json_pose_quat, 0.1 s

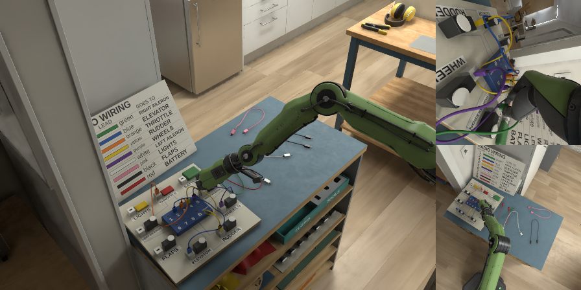R 547 -645 946, 15 -64 -76, 98 18 4, 1, tips 14 36 125, 16 59 126, 7 44 65, -10 42 57. Base. Camera 897 233 1941, -32 -68 -66, -89 46 -4
{"arm": {"position": [0.547, -0.645, 0.946], "rotation": [0.280, 0.605, 0.715, -0.208], "gripper": 0.001, "thumb": [0.014, 0.036, 0.125], "index": [0.016, 0.059, 0.126], "middle": [0.007, 0.044, 0.065], "ring": [-0.010, 0.042, 0.057]}, "base": [0.000, 0.000, 0.000]}

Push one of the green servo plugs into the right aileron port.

{"arm": {"position": [0.548, -0.645, 0.945], "rotation": [0.279, 0.605, 0.716, -0.208], "gripper": 0.000, "thumb": [0.016, 0.045, 0.122], "index": [0.018, 0.049, 0.123]}}
